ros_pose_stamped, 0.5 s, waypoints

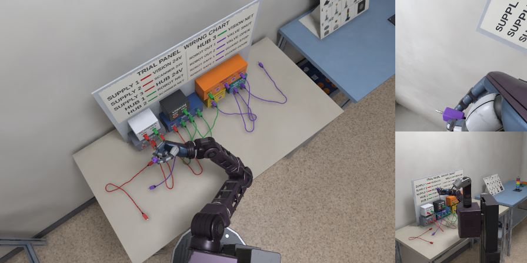R 270 -343 443, 46 82 34, 87 -49 -1, 4, tips 14 27 105, 13 49 105, 5 38 53, -9 36 47, -19 35 43. Base. Camera 85 -105 1322, 7 -38 -92, -99 -16 -1
pose: {position: {x: 0.2703, y: -0.3431, z: 0.4435}, orientation: {x: -0.496, y: -0.285, z: -0.706, w: 0.416}}
gripper: {position: 0.0037}
thumb: {thumb_x: 0.0137, thumb_y: 0.0272, thumb_z: 0.1045}
index: {index_x: 0.0132, index_y: 0.0493, index_z: 0.1054}
middle: {middle_x: 0.0054, middle_y: 0.0378, middle_z: 0.0528}
ring: {ring_x: -0.0085, ring_y: 0.0363, ring_z: 0.0472}
little: {little_x: -0.0187, little_y: 0.0353, little_z: 0.0428}
base: {forward: 0.0000, left: 0.0000, turn_left: 0.000}

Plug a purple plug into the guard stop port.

pose: {position: {x: 0.2636, y: -0.3086, z: 0.4893}, orientation: {x: -0.447, y: -0.304, z: -0.677, w: 0.500}}
gripper: {position: 0.0000}
thumb: {thumb_x: 0.0148, thumb_y: 0.0362, thumb_z: 0.1015}
index: {index_x: 0.0147, index_y: 0.0393, index_z: 0.1019}
middle: {middle_x: 0.0054, middle_y: 0.0381, middle_z: 0.0536}
ring: {ring_x: -0.0087, ring_y: 0.0355, ring_z: 0.0479}
little: {little_x: -0.0184, little_y: 0.0353, little_z: 0.0427}
